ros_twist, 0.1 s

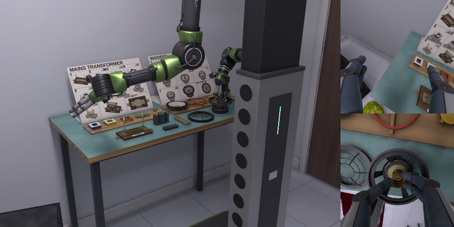R 369 -189 74, 4 0 -100, 25 -97 1, 19, tips 0 -19 145, 12 17 147, -12 18 146. L 347 559 191, 74 27 -61, 41 -91 10, 126, tips 0 75 145, 12 -74 147, -12 -74 147. Base. Camera -975 1011 659, 78 -51 -35, -55 -84 -1

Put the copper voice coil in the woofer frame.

right_twist: {linear: {x: -0.003, y: -0.003, z: -0.051}, angular: {x: 0.00, y: 0.00, z: 0.00}}
right_gripper: {position: 0.004}
right_thumb: {thumb_x: 0.000, thumb_y: 0.000, thumb_z: 0.000}
right_index: {index_x: 0.000, index_y: 0.000, index_z: 0.000}
right_middle: {middle_x: 0.000, middle_y: 0.000, middle_z: 0.000}
left_twist: {linear: {x: 0.000, y: 0.000, z: 0.000}, angular: {x: 0.00, y: 0.00, z: 0.00}}
left_gripper: {position: 0.126}
left_thumb: {thumb_x: 0.000, thumb_y: 0.000, thumb_z: 0.000}
left_index: {index_x: 0.000, index_y: 0.000, index_z: 0.000}
left_middle: {middle_x: 0.000, middle_y: 0.000, middle_z: 0.000}
cmd_vel: {linear: {x: 0.000, y: 0.000}, angular: {z: 0.00}}
